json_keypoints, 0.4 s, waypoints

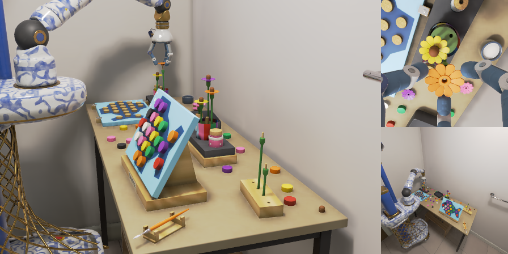R 588 304 206, -1 4 -100, 99 -11 -1, 43, tips 0 -30 146, 26 15 146, -25 14 146. Base. Camera 145 -1660 535, 27 92 -30, 96 -28 -1
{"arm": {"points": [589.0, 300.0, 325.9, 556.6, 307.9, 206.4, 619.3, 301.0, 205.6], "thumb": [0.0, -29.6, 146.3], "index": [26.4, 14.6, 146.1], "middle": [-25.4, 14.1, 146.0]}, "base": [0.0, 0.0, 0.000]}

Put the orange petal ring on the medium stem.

{"arm": {"points": [588.2, 300.1, 308.3, 563.5, 307.7, 188.6, 611.3, 302.1, 188.1], "thumb": [0.0, -28.3, 146.0], "index": [23.7, 12.8, 145.3], "middle": [-23.5, 13.6, 145.7]}, "base": [0.0, 0.1, 0.000]}
